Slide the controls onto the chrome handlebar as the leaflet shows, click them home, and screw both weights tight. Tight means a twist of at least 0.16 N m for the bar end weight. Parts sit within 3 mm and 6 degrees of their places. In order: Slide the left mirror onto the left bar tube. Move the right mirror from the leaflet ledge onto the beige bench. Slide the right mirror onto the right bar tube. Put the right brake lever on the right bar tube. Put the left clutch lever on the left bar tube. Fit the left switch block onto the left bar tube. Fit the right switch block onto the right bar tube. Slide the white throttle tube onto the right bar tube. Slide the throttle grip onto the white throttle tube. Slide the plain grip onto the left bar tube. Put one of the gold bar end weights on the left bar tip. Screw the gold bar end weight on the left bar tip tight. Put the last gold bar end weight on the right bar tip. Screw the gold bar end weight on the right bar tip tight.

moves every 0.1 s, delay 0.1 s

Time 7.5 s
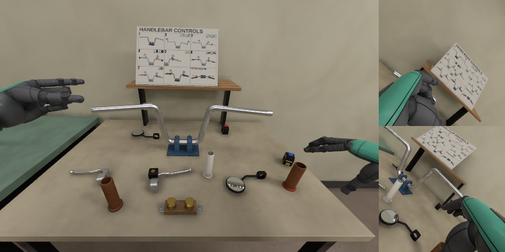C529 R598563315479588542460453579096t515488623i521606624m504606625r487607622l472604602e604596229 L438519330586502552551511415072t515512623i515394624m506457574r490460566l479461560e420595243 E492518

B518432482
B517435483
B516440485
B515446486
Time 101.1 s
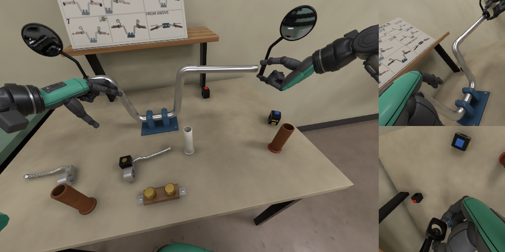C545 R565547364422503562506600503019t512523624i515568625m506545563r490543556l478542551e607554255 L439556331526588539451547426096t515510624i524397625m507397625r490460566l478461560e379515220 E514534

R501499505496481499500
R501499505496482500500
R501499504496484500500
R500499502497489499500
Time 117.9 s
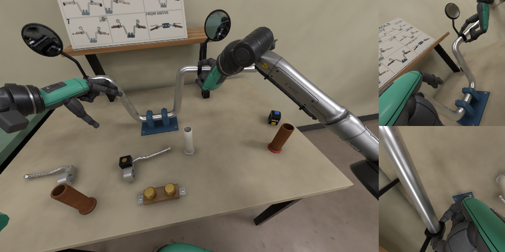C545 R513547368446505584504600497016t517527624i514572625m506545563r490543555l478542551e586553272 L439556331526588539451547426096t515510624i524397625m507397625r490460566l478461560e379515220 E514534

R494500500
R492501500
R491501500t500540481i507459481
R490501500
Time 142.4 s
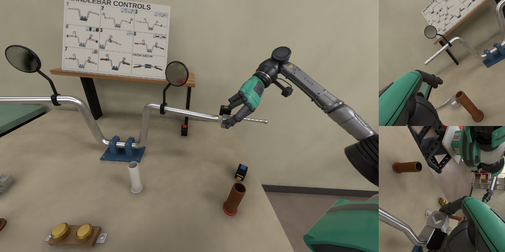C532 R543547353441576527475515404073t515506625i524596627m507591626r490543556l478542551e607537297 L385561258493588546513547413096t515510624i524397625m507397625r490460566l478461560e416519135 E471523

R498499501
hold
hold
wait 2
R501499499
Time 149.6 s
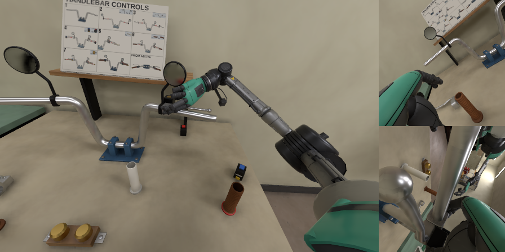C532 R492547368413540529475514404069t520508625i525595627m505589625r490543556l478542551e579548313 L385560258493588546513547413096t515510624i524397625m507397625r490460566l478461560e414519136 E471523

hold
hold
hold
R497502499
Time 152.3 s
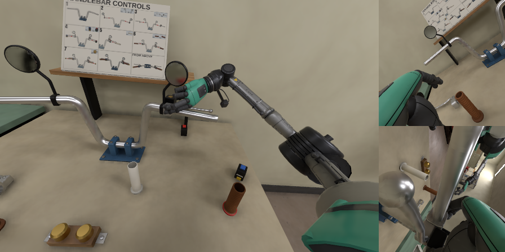C532 R493546367413539529474513404073t519506625i525597627m505590625r490543556l478542551e582548312 L385561258493588546513547413096t515510624i524397625m507397625r490460566l478461560e416519135 E471523

Rt499499500i500501500m500503500
Rt499497499i500503499m500506500r500499501l500500501
Rt498488499i499505498m501510500r500498503l501498503
Rt498486499i499506498m501509500r500497505l501497504
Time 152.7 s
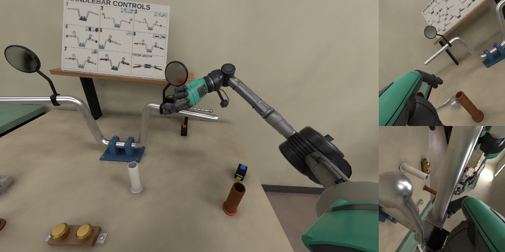C532 R493546367413539529474513404079t518503624i525600626m505595625r490543556l478542551e582548312 L385561258493588546513547413096t515510624i524397625m507397625r490460566l478461560e416519135 E471523

Rt498491500i499508497m501504500r500498506l500499503
R502500500t499498500i499508497l500500502
R513496496500499499500t499502501i500504499l500500502
R527492491i501502499r500500502
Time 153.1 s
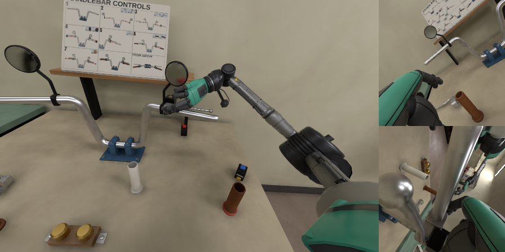C532 R494546367413539529474513404096t516492624i523605625m506601625r490540563l478540555e583548312 L385561258493588546513547413096t515510624i524397625m507397625r490460566l478461560e416519135 E471523

R541486486r500500502l500500502
R549482480499500499500r500500502
R545473471495502498500r500500502l500500502
R535465463492505496500
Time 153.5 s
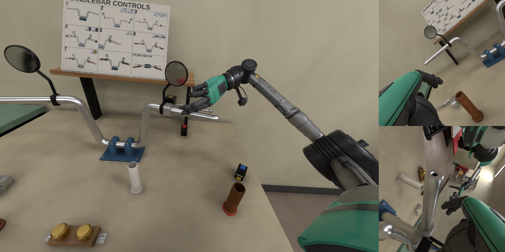C532 R511540360413541529474513404095t515493625i524606624m506601625r490540565l478540558e594546307 L385561258493588546513547413096t515510624i524397625m507397625r490460566l478461560e416519135 E471523

R524462461488509494500l501500501
R517466465484513491500i500499501l501499501
R511474473482516489500i500498501
R505482481483518489500i500496501
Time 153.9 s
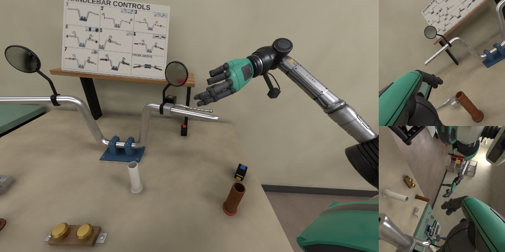C532 R521526345425557534457497410095t515493625i524605624m506601625r490540566l479539559e609537295 L385561258493588546513547413096t515510624i524397625m507397625r490460566l478461560e416519135 E471523

R501489486484519490500i500496501
R498494488485519491500i500497501
R497497490486520492500
R497500491487521492500i500499500
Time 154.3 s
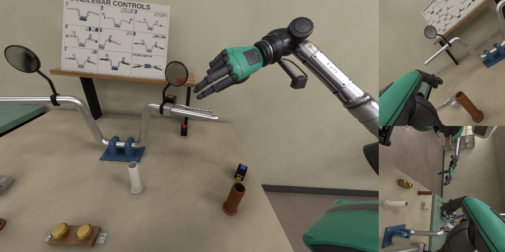C532 R521524340442572537436487424093t515493625i524601626m506601625r490540566l479539560e611534293 L385561258493588546513547413096t515510624i524397625m507397625r490460566l478461560e416519135 E471523

R498503491487522493500
R498505490488523495500
R498507490489524497500
R499509490489524498500
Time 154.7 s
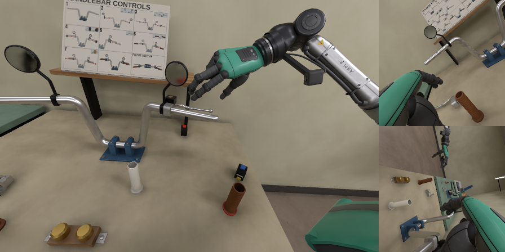C532 R521525336461583539414482452093t515493625i524600625m506601625r490540566l479539560e613532289 L385561258493588546513547413096t515510624i524397625m507397625r490460566l478461560e416519135 E471523

R502512491489524500500
R504513492490524501500
R507515492490524503500
R510516493490524505500e515485461
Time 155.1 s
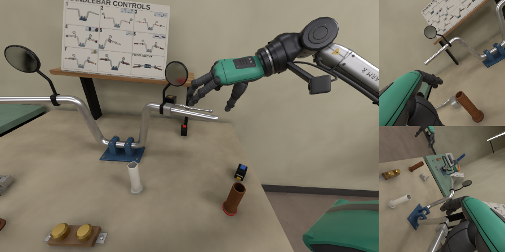C532 R522531333474589537403477487093t515493625i524600625m506601625r490540566l479539560e619528279 L385561258493588546513547413096t515510624i524397625m507397625r490460566l478461560e416519135 E471523

R515519494491524507500e514484453
R520520496492523509500e512485448
R528522499491522511500
R535524502491522512500
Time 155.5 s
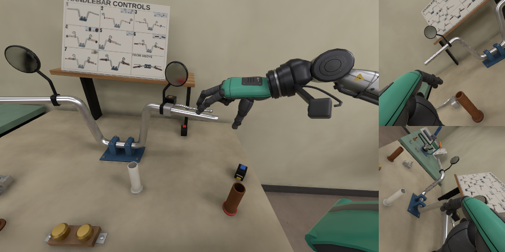C532 R531540331475591533410466527093t515493625i524600625m506601625r490540566l479539560e626520255 L385561258493588546513547413096t515510624i524397625m507397625r490460566l478461560e416519135 E471523

R542527508492521513500
R547530514492519513500e500508460
R548531521493515511500e501515476
R543531525495512507500e502516492
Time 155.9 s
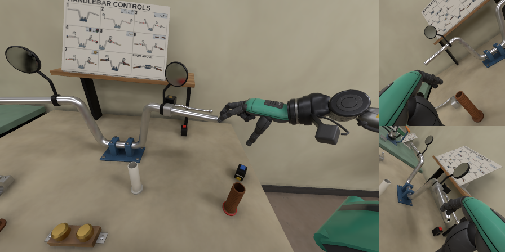C532 R547550335468589531427456551093t515493625i524600625m506601625r490540566l479539560e626520240 L385561258493588546513547413096t515510624i524397625m507397625r490460566l478461560e416519136 E471523

R532526525497507504500
R521521521499503501500
R511512513
hold
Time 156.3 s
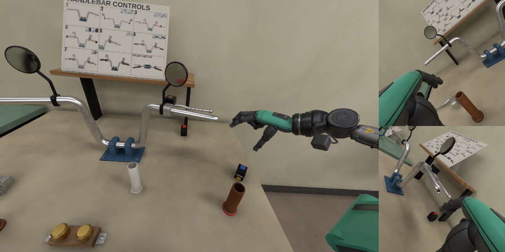C532 R559561344465588531434453559093t515493625i524600625m506601625r490540566l479539560e627527240 L385561258493588546513547413096t515510624i524397625m507397625r490460566l478461560e415519135 E471523

R500500500
R499500499500500500500
hold
hold
B501503498
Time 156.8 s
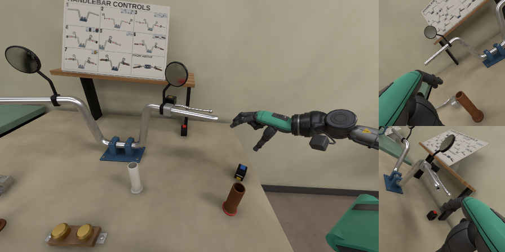C532 R559561344465589531434453559093t515493625i524600625m506601625r490540566l479539560e627527241 L385561258493588546513547413096t515510624i524397625m507397625r490460566l478461560e416519135 E471523

B502509495
B503516490
B504523486
B506530481
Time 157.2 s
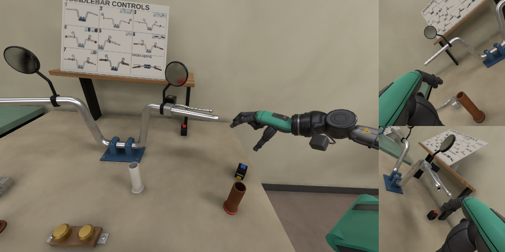C532 R559561344465588531434453559093t515493625i524600625m506601625r490540566l479539560e625527240 L385561258493588546513547412096t515510624i524397625m507397625r490460566l478461560e413519135 E471523

B508536478
B510542474
B511548470
B512553466
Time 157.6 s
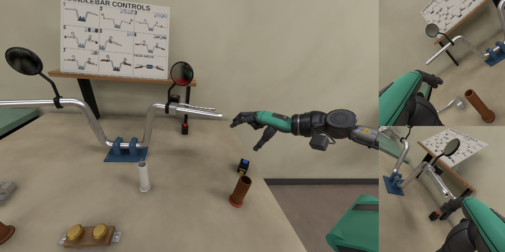C532 R559561344465588531434453559093t515493625i524600625m506601625r490540566l479539560e626527241 L385561258493588546513547413096t515510624i524397625m507397625r490460566l478461560e415519135 E471523

B513558464
B514562462
B516566459
B517568457
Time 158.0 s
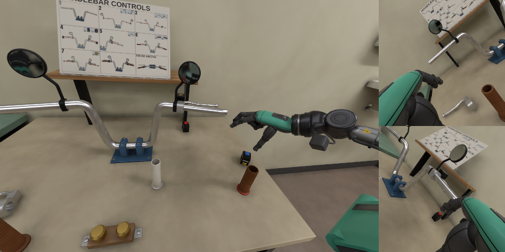C532 R559561344465588531434453559093t515493625i524600625m506601625r490540566l479539560e627527241 L385561258493588546513547413096t515510624i524397625m507397625r490460566l478461560e415519136 E471523

B517570456
B517572455
B517573455
B517573455
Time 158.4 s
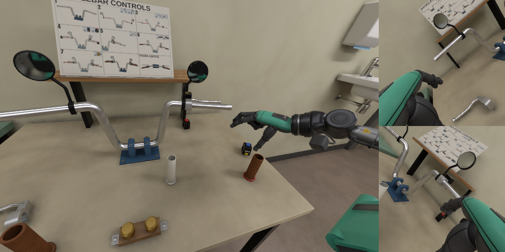C532 R559561344465588531434453559093t515493625i524600625m506601625r490540566l479539560e627527241 L385561258493588546513547413096t515510624i524397625m507397625r490460566l478461560e415519135 E471523

B517571455
B517570456
B516568458
B515566459
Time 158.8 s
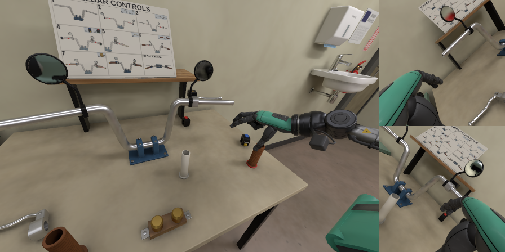C532 R559561344465588531434453559093t515493625i524600625m506601625r490540566l479539560e627527241 L385561258493588546513547413096t515510624i524397625m507397625r490460566l478461560e416519136 E471523

B515562461
B514558464
B512553467
B510548470
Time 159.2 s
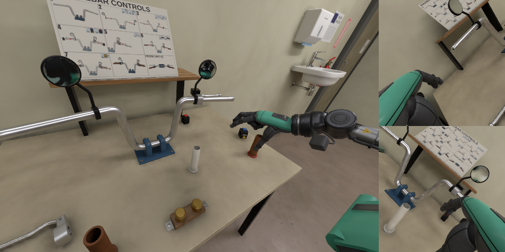C532 R559561344465588531434453559093t515493625i524600625m506601625r490540566l479539560e627527241 L385561258493588546513547413096t515510624i524397625m507397625r490460566l478461560e416519136 E471523

B509542474
B508536478
B507530481
B505523485
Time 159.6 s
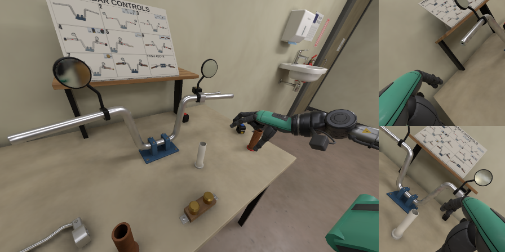C532 R559561344465589531434453559093t515493625i524600625m506601625r490540566l479539560e627527241 L385561258493588546513547413096t515510624i524397625m507397625r490460566l478461560e416519136 E471523

B503516490
B501508495
hold
hold
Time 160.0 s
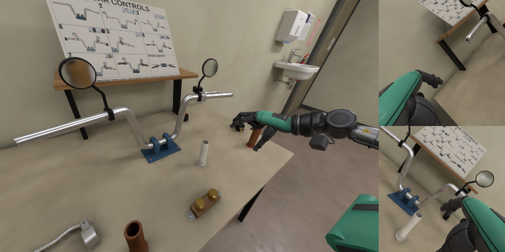C532 R559561344466589531434454559093t515493625i524600625m506601625r490540566l479539560e627527241 L385561258493588546513547413096t515510624i524397625m507397625r490460566l478461560e416519136 E471523

hold
hold
hold
hold
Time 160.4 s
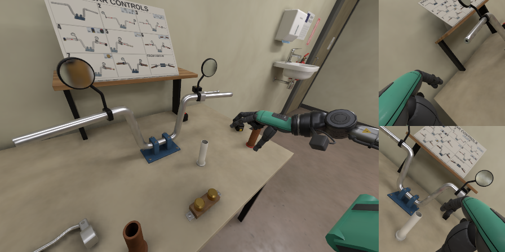C532 R559561344465589531434453559093t515493625i524600625m506601625r490540566l479539560e627527241 L385561258493588546513547413096t515510624i524397625m507397625r490460566l478461560e415519135 E471523

hold
hold
E508504
E532515
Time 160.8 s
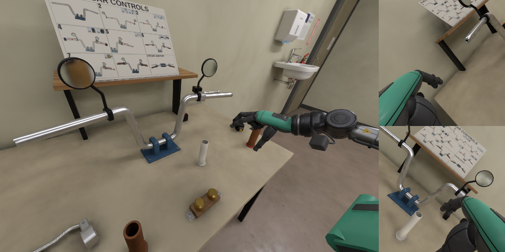C532 R559561344465589531434453559093t515493625i524600625m506601625r490540566l479539560e627527241 L385561258493588546513547413096t515510624i524397625m507397625r490460566l478461560e415519135 E471523

E564530
E593543
E605548
E596543
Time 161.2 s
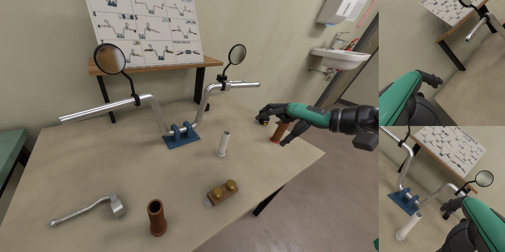C538 R581559332472589537447453571093t515493625i524600625m506601625r490540566l479539560e628525218 L394559282502588547496547412096t515510624i524397625m507397625r490460566l478461560e400517155 E483528

E567530
hold
hold
hold
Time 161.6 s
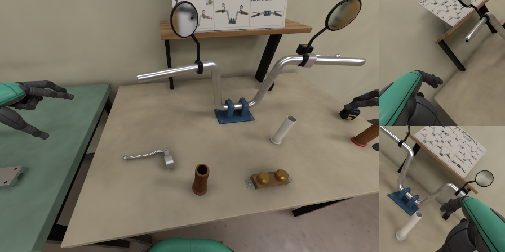C547 R612556304485589544472453584093t515493625i524600625m506601625r490540566l479539560e619521180 L418555316517588543468547418096t515510624i524397625m507397625r490460566l478461560e383513194 E502537

hold
hold
hold
L504501500499505504500
L509502500498510508500t500501500i500499500m500499500
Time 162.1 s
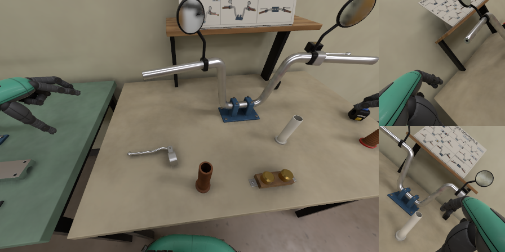C548 R613555302486589544473453584093t515493625i524600625m506601625r490540566l479539560e618521179 L420555317518589543466546418096t515510624i524397625m507397625r490460566l478461560e383513197 E503537

L516505501497515511500
L520508501497518513500
L523510500498521513500
L524510499498523513500
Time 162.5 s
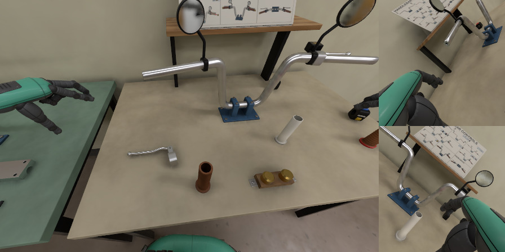C548 R613555302486589544473453584093t515493625i524600625m506601625r490540566l479539560e618521179 L426558318512593536441536427096t515511623i524397625m507396625r490460566l478461560e380516203 E503537

L524511498498524512500
L524511498499525512500
L523510498500525510500
L522509498501525509500
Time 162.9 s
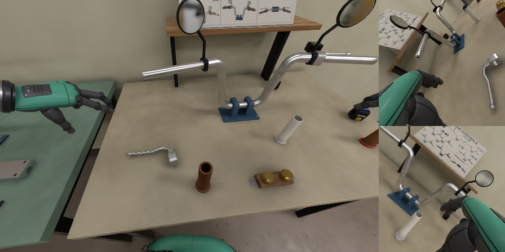C548 R613555302486589544473453584093t515493625i524600625m506601625r490540566l479539560e618521179 L436563317507595531415522452096t515511623i524397625m507396625r490460566l478461560e376520215 E503537

L521508497502526507500
L520508497503526506500
L519508496503526505500
L518507496503526505500
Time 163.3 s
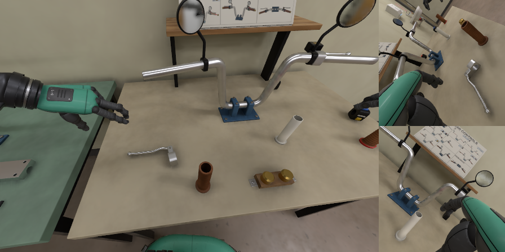C548 R613555302486589544473454584093t515493625i524600625m506601625r490540566l479539560e618521179 L445566316509594532402513487096t515511623i524397625m507396625r490460566l478461560e375525227 E503537

L518506496504527503500
L518506496504527502500
L517506496505526500500
L517505495505526499500
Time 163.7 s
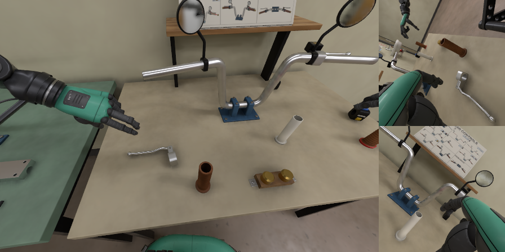C548 R613555302486589544473454584093t515493625i524600625m506601625r490540566l479539560e618521179 L453569314517593532404509525096t515511623i524397625m507396625r490460566l478461560e376528238 E503537

L516504495505526498500
L517504494506526497500
L517505495506526495500
L517507495506526494500
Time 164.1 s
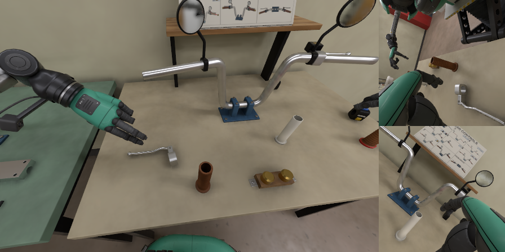C548 R613555302486589544473454584093t515493625i524600625m506601625r490540566l479539560e618521179 L460571312532590531420508559096t515511623i524397625m507396625r490460566l478461560e378532247 E503537

L518510496506526493500e509509523
L520514497506525493500
L522520500506523492500
L523526502505521491500
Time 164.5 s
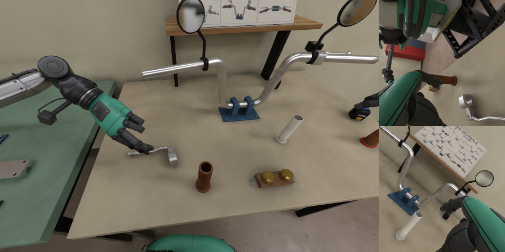C548 R613555302486589544473453584093t515493625i524600625m506601625r490540566l479539560e618521178 L470577310553582522451508587096t515511623i524397625m507396625r490460566l478461560e383538259 E503537

L520529504504517493500
L516526505503512495500
L510516503502506497500
hold
